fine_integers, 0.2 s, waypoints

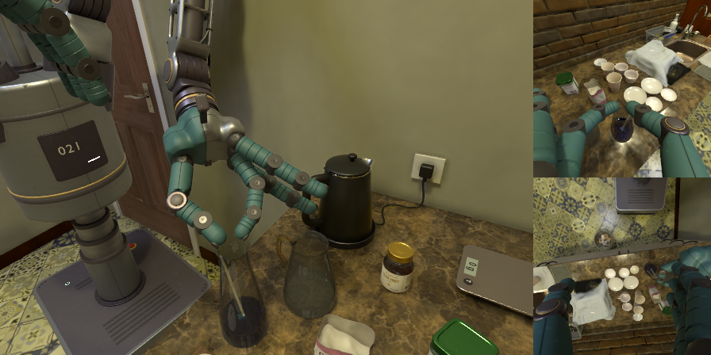R 685 -195 493, 0 0 -100, 0 100 0, 202, tips 0 -119 232, 37 117 235, 0 117 235, -37 117 235. L 807 25 246, 74 -40 -55, -47 -88 0, 13, tips 0 22 231, 37 -158 212, 0 -19 234, -37 -158 212. Camera 1155 -222 581, -61 61 -50, 73 68 -7
68536,-19476,49290,-5,-31392,10,20170,0,-11915,23202,3685,11653,23465,0,11654,23465,-3685,11655,23464,80699,2477,24559,24959,-6283,13480,1251,0,2207,23144,3685,-15835,21182,0,-1875,23434,-3685,-15835,21183

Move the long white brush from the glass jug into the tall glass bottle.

68525,-19490,49299,-5,-31405,13,20170,0,-11900,23209,3685,11633,23473,0,11633,23474,-3685,11633,23473,80275,2679,26870,24965,-6290,13467,1276,0,2263,23139,3685,-16224,20793,0,-1860,23420,-3685,-16224,20794
